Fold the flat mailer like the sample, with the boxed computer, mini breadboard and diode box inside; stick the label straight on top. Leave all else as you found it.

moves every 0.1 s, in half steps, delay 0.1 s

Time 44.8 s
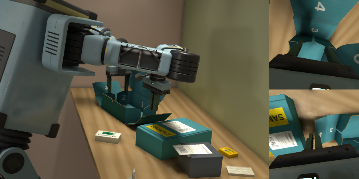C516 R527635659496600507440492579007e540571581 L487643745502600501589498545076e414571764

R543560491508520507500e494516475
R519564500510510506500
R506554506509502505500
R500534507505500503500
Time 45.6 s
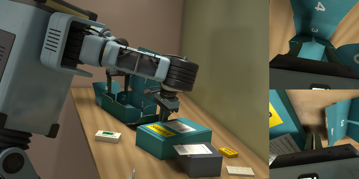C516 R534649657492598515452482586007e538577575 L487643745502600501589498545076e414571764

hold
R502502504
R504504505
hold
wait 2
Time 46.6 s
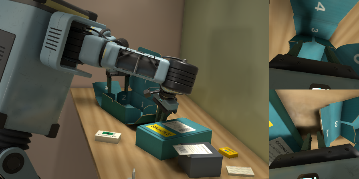C516 R531650663485595526453470583020e537579574 L487643745502600501589498545076e414571764

R476500547530500516500
R476496547529500518518
R480486541527500517500
R482476538526500516528e497506493
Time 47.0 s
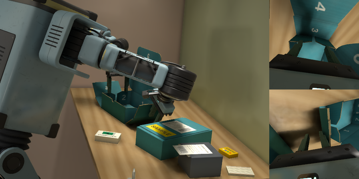C516 R525648673473583548459445573038e536584573 L487643745502600501589498545076e414571764

R481480540528500515500
R477488545527500514500
R473490552515500509500
R469488558505500503496
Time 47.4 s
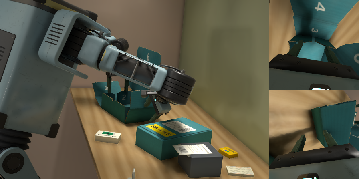C516 R521645681466572561465430562062e535586573 L487643745502600501589498545076e414571764

R469488558
R472488553500500500490e508498549
R476490547e506498544
R479496543497500501496e505500543
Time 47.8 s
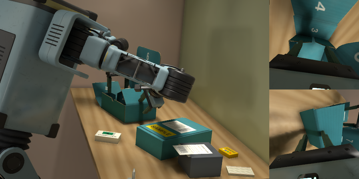C516 R515641692466571562465429562047e536587582 L487643746502600501589498546076e414571764

R483512532487500494500e507494551
R491520518474500484500
R497526510466500482500
R499528506465500481500
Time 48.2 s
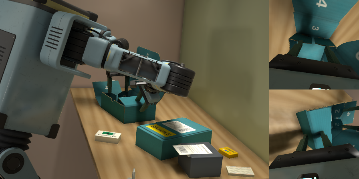C516 R512643697471580553461440569043e538585592 L488643745502600501589498546076e414572764

R501528503465500481500
R502526501465500481500
R503526499465500481500
R503526499465500481500
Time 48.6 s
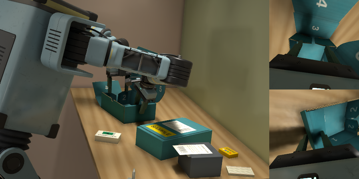C516 R511648697482593531454464581043e538582605 L488643745502600500589498546076e414572764

R503528502468502480500
R503532502468502480500e480488572
R502534501471500482500
R503532499478500487497
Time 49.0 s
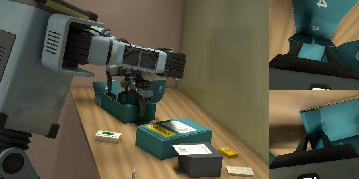C516 R512654697497600506451493587043e533579623 L488643745502600500589498545076e414572764

R510518499488500493500
R519502500497500493481
R522496499508500484500
R519498493515500472472
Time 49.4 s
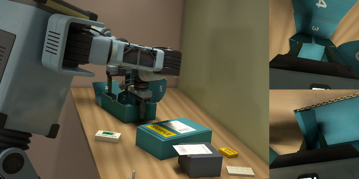C516 R513656697502600502451500587027e532579626 L488643745502600500589498546076e414572764

R517500492516500465500
R511500497516500465500
R510500503519500465500e500492500
R508500502522500464500e498496503
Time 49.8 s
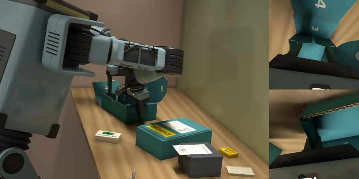C516 R516656696523596513451500587009e533578623 L488643745502600500589498545076e414572764

R505500503517500473500
R503502502
L495522501500498504500
hold
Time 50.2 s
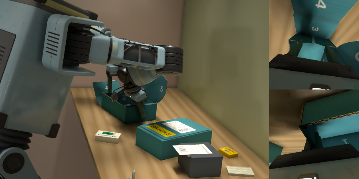C516 R516655696534592518452500588008e533577624 L488643745502600500589498545076e414571764

R503502502505498491500
L495520501498496503500
L491510504497488505500
L485496505495476504500
L484480504492468505500
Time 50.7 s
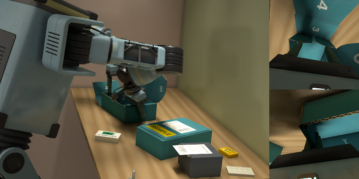C516 R516655696534592519452500588008e533577624 L487643746501600500587500550076e414571764

R503504502 L484466507492464505460
L485464510493462503460
L482472515493462503460
L479482523493464503464
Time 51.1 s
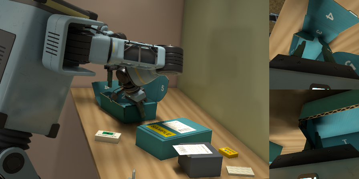C516 R516655696535592520451500587008e533577624 L483636747500600495570504571049e410570766

L475490529493464503500
L473494533492464502500e467494513
L475496534492464502500e467494513
L476498535493462503500e466496510
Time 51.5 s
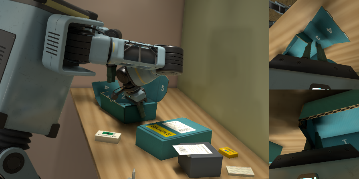C516 R516655696535592519451500587008e533577624 L478633754500599489548509587020e403568769

L475498534493462503500
L476496535495464501500
L476502535493464503488
L482502538493464503500
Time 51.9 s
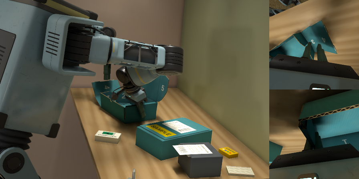C516 R516655696535591520451500587008e533577624 L472633761503599485522514597020e396568771

L483502539493464503500
L487502541495464501500
L488504542495464501500
L491506541492464502500
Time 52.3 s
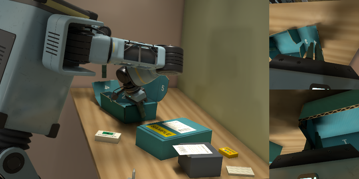C516 R516655696535591520451500587008e533577624 L468633771506598481492519598006e389569772

L493508542492464502500
L493508542495464501500e492498502
L493508542495464501500
L495514539492466502500
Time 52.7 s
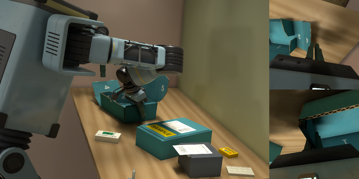C516 R516655696535591520451500587008e533577624 L467634778510597479469523592006e388569772

L497528531490470501500
L503558514489482495500
L506582494486494492514
L517564468481500489500
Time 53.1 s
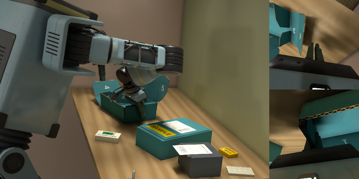C516 R516655696535591520451500587008e533577624 L467646783516594471454533582006e388576771

L531526449478500487500
L536506440476500485500e510518495
L534502441475500487517
L527490451475500487500
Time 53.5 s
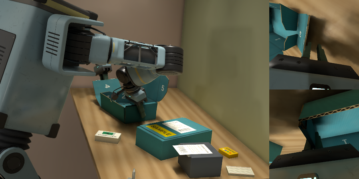C516 R516655696536591520452500587008e533577624 L473649773524587458457549576027e390581770

L522476460476500485527
L520478463474500484500
L523486458473500486500
L528490449482502491500
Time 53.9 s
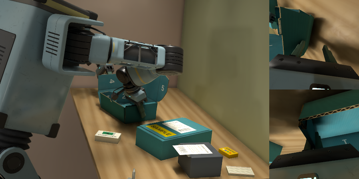C516 R516655696535591520451500587008e533577624 L478645762534573441464568564061e390586769

L533488443493502496496
L533486443e512492500
L529488448502500501489
L526490453
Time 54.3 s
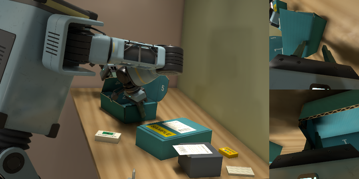C516 R516655696535591520452500588008e533577624 L485642751535571439466570562048e393585768

L523494458502500501495
L517506468512500507500
L509522482524502515500
L503528490531502519500
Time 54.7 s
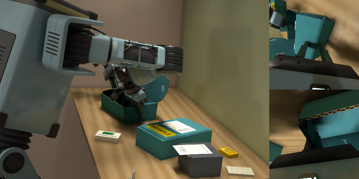C516 R517655696535592519452500588008e533577624 L488643745531578445462563568042e396583768

L500528496534500521500
L499526502534500521500e534468497
L496526502534500521500e538468495
L497536501534500521500
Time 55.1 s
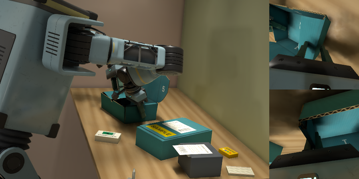C516 R517655696534592518452500588008e533577624 L489645745522590463456543579043e401578768

L496546500536500522500
L497560498537500525500
L498574496537500525500
R505504503500500500500 L505504503498500499500
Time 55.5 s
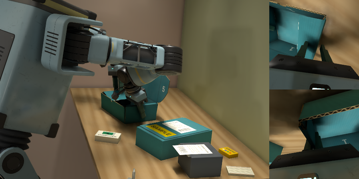C516 R517655696534592518452500588008e533577624 L489644745511598484452519586042e409572766

L505504503490500497500
hold
hold
hold
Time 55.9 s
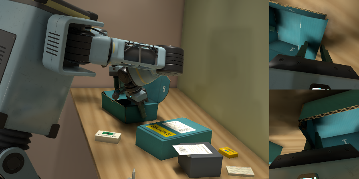C516 R517655696534592518452500588008e534577624 L490644745511598482453521585043e410572766

hold
hold
L499504502
hold
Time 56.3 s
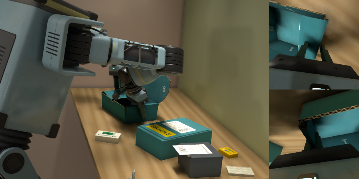C516 R517655696534592518452500588008e534577623 L489644745511598482453521586043e410572766

L500504500
L502502492501500503500
L502502485502500504500
L504506486505500503500
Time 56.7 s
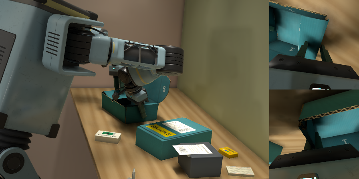C516 R517655696534592518452500588008e534577624 L490644744510598483452520586043e410572766

L502514492507500504500
L501522498510500506500
L501530498512500507500e523498488
L500532500512500507500
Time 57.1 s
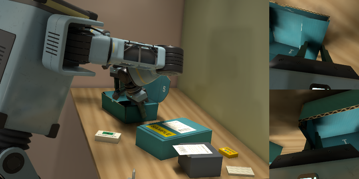C516 R517655696534592518452500588008e533577624 L490647743506599491451511587043e414571764

L499532502510500506500
L498536503509500505500
L498536503509500505500
L498534503509500505500
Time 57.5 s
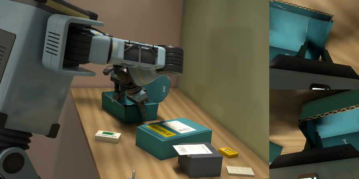C516 R517655696534592518452500588008e533577624 L490653744502600497451504587043e417573762

L500526504507500504500
L504512509506500501500
L505500515506498494481
L503498518510498483500
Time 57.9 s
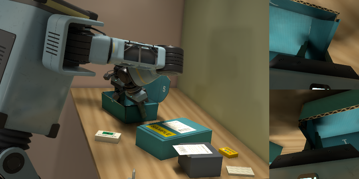C516 R517655696534592518452500588008e533577624 L490657745500600502451499587043e420575760

L501500517517500473460
L500500512519502469500
L503500507520500468500e466494517
L505502503521500466500
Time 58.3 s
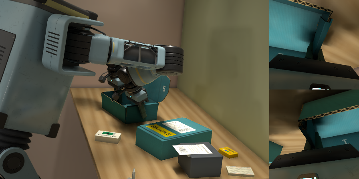C516 R517655696536591519452500588008e533577623 L490656748521597513450499587009e412573765

L507502504521502466500
L506504501515502476500
hold
L503504499506502490500
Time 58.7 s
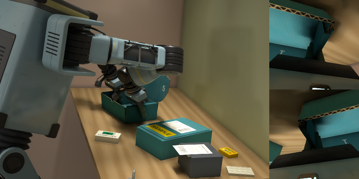C516 R517655696536591519451500587008e533577624 L490656748532593519450499587009e409574766

hold
hold
R502518504500502500509 L502514501505502491509
R503530507501500498500 L502524501
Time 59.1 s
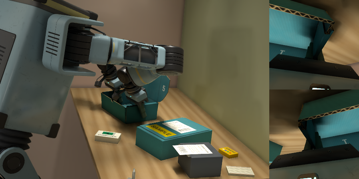C516 R517655696536591519451500587009e533577624 L491656748533592520450499587008e408574766

R502534508 L501530503
R500528504 L500532500
R500522504
R500518504
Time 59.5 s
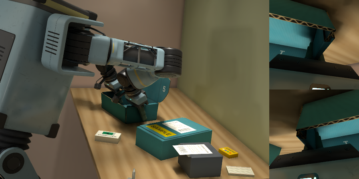C516 R518658697536591520451501587009e533579624 L491658749536591522450499587009e408575766

R501516505503500499500
hold
hold
hold
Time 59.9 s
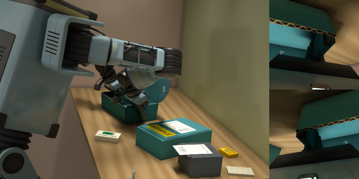C516 R518658697536591520451500587009e533579624 L491658749536591522451499587009e408576766

R500524504 L498524499
R500530504 L497530501e505508496
R500536504 L497534501
R500538504501500498509 L499536502
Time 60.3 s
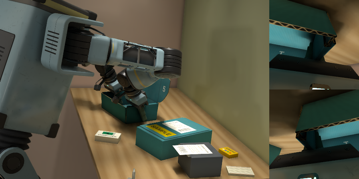C516 R518659697536591520451500587010e533579624 L491658749536591522450499587009e408576766

hold
R501536505 L499534502
hold
hold
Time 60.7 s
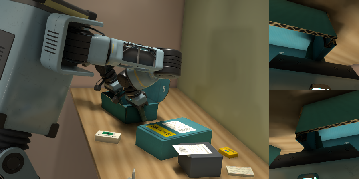C516 R518659697535592519451500587010e532580624 L491659749536591521450499587009e409576766

hold
hold
hold
hold
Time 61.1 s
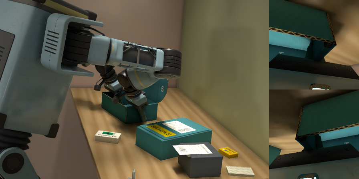C516 R518659697535592519451500587010e532580624 L491659749535591521450499587009e409576766

hold
R502532504498500492514 L499532502507502500515
R503530502492500490500 L498530503512502503500
R503530502490500489500 L497530505516500505500
